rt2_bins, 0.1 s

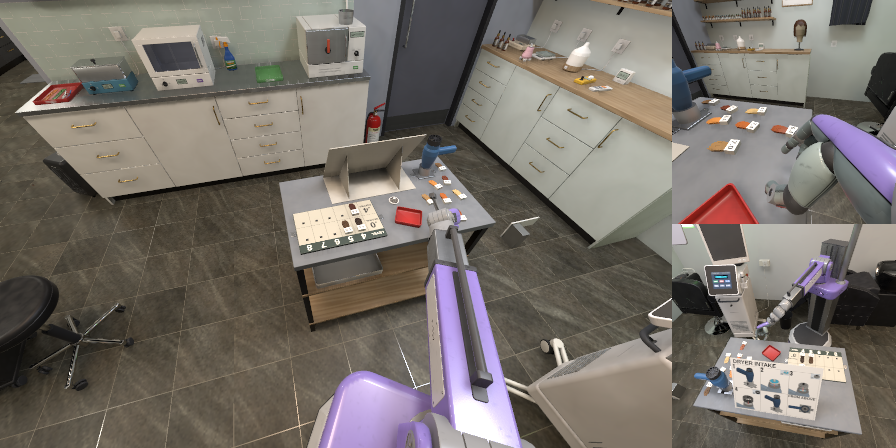R 800 33 70, 53 31 -79, 50 -86 0, 24, tips 15 18 121, 15 77 123, 6 36 87, -8 31 78, -18 32 70. Base. Head 20 50. Camera 29 198 818, 60 22 -77, 34 -94 0

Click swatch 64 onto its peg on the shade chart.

0 135 113 127 128 128 127 191 128 128 128 128 128 128 128 128 128 128 128 128 128 128 128 128 128 128 128 128
